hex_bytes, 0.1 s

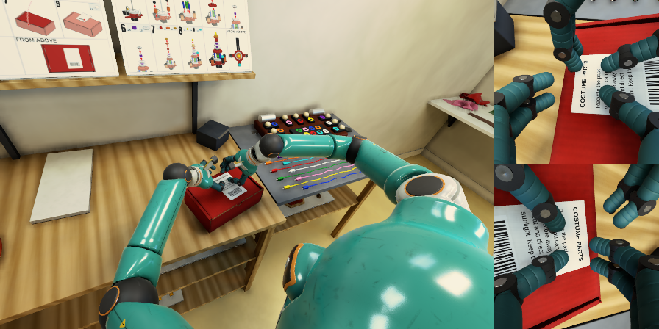R 23 604 607, -47 85 25, -54 -50 68, 21, tips 0 -17 143, 12 21 147, -12 21 147. L -20 603 591, 41 62 67, 69 27 -67, 45, tips 0 31 145, 12 -30 146, -12 -30 146. Base. Camera 701, 10 66 74, 99 -15 0

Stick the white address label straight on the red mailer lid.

80E7B97D1800800800C4C8007EB7FC8008008008008008007F97DA808800800800A15800800800800800800800800800800800800
